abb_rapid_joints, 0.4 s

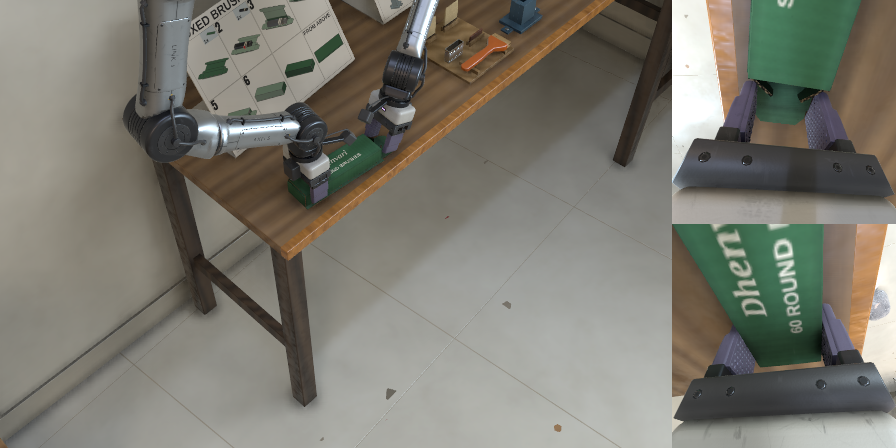R joints 2 22 -90 87 2 -64 -4, 58 -69 24, 0 0 -100, 100 5 0, 62. L joints -23 31 -54 90 12 -36 -36, 47 137 24, 2 -33 -94, -100 -6 0, 51. Torso joints 667. Base. Camera 1086 -693 1378, -52 35 -78, 59 81 -3
T_ROB_R: MoveAbsJ [2.1,22.4,-90.2,86.5,2.1,-64.2,-3.7], vmax, fine, tool0;
T_ROB_R: g_MoveTo 62.0;
T_ROB_L: MoveAbsJ [-22.8,30.8,-53.7,90.4,12.1,-36.1,-36.5], vmax, fine, tool0;
T_ROB_L: g_MoveTo 51.3;
Set_torso [666.6];
Set_base [0.0,0.0,0.0];

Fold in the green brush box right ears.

T_ROB_R: MoveAbsJ [2.2,22.4,-90.3,86.6,2.2,-64.2,-3.9], vmax, fine, tool0;
T_ROB_R: g_MoveTo 52.1;
T_ROB_L: MoveAbsJ [-20.4,32.9,-57.0,88.4,19.3,-28.9,-39.4], vmax, fine, tool0;
T_ROB_L: g_MoveTo 15.9;
